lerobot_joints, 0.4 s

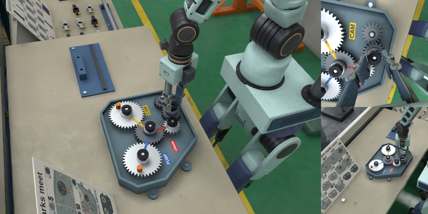R joints -12 9 -20 145 6 26 -127, 299 -32 101, 0 0 -100, -91 -41 1, 37. Torso joints 405. Base. Camera 605 551 828, -27 -60 -75, -94 34 7
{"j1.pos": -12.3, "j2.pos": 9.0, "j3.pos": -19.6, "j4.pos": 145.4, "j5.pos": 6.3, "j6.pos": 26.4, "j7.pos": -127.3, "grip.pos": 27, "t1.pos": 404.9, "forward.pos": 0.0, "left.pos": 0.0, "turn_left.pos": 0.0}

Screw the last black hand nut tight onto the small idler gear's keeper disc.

{"j1.pos": -12.3, "j2.pos": 9.0, "j3.pos": -19.6, "j4.pos": 145.4, "j5.pos": 6.3, "j6.pos": 26.4, "j7.pos": -127.3, "grip.pos": 13, "t1.pos": 404.9, "forward.pos": 0.0, "left.pos": 0.0, "turn_left.pos": 0.0}
